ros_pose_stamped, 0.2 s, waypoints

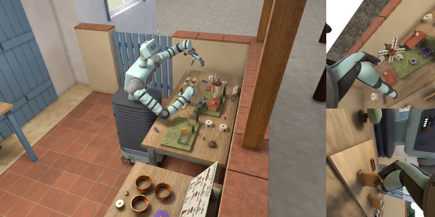R 420 48 64, 5 64 -77, -100 8 0, 2, tips 13 33 104, 20 47 106, 5 47 105. L 501 233 302, 0 0 -100, -100 -1 0, 81, tips 13 10 103, 18 -89 104, 3 -90 105. Base. Camera 797 -1606 1231, -26 75 -60, 95 30 -4
right_pose: {position: {x: 0.4202, y: 0.0485, z: 0.0644}, orientation: {x: -0.636, y: 0.692, z: 0.232, w: 0.251}}
right_gripper: {position: 0.0018}
right_thumb: {thumb_x: 0.0130, thumb_y: 0.0325, thumb_z: 0.1040}
right_index: {index_x: 0.0198, index_y: 0.0469, index_z: 0.1055}
right_middle: {middle_x: 0.0049, middle_y: 0.0469, middle_z: 0.1050}
left_pose: {position: {x: 0.5011, y: 0.2329, z: 0.3021}, orientation: {x: 0.709, y: -0.705, z: 0.002, w: 0.002}}
left_gripper: {position: 0.0806}
left_thumb: {thumb_x: 0.0128, thumb_y: 0.0103, thumb_z: 0.1033}
left_index: {index_x: 0.0178, index_y: -0.0891, index_z: 0.1042}
left_middle: {middle_x: 0.0034, middle_y: -0.0896, middle_z: 0.1052}
base: {forward: 0.0000, left: 0.0000, turn_left: 0.000}

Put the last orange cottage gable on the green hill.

right_pose: {position: {x: 0.4207, y: 0.0484, z: 0.0759}, orientation: {x: -0.636, y: 0.692, z: 0.232, w: 0.251}}
right_gripper: {position: 0.0000}
right_thumb: {thumb_x: 0.0149, thumb_y: 0.0471, thumb_z: 0.0992}
right_index: {index_x: 0.0181, index_y: 0.0392, index_z: 0.1026}
right_middle: {middle_x: 0.0043, middle_y: 0.0406, middle_z: 0.1017}
left_pose: {position: {x: 0.5010, y: 0.2330, z: 0.3022}, orientation: {x: 0.709, y: -0.705, z: 0.002, w: 0.001}}
